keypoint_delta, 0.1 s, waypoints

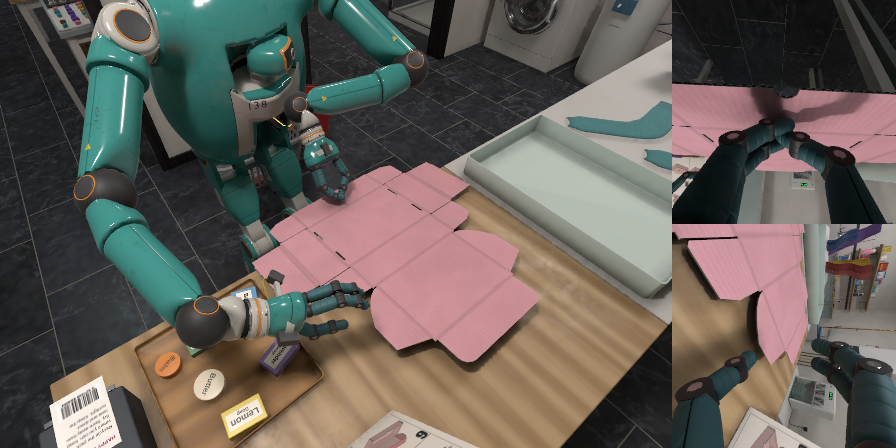R 10 580 310, 88 40 27, 39 -92 12, 60, tips 0 -39 146, 12 38 146, -12 38 147. L -1 668 681, 42 73 -55, 79 0 61, 0, tips 0 0 140, 12 3 141, -12 -4 144. Base. Camera 1480, -1 75 66, 100 2 0

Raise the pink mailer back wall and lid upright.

R511536509500501497501502498t500500500i500500501m500500500 L500503500513501509486501489t500517505i500478507m500488503 B500500500
